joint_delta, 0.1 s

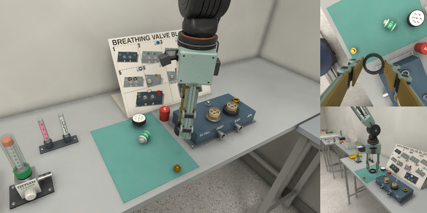R joints 14 37 107 1 36 -72, 744 -175 110, 0 1 -100, 84 -54 -1, 57. Torso joints 145. Base. Camera 367 147 512, 70 -43 -57, -50 -86 4

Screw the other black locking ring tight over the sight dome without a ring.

R520501478488519314491 B500500500
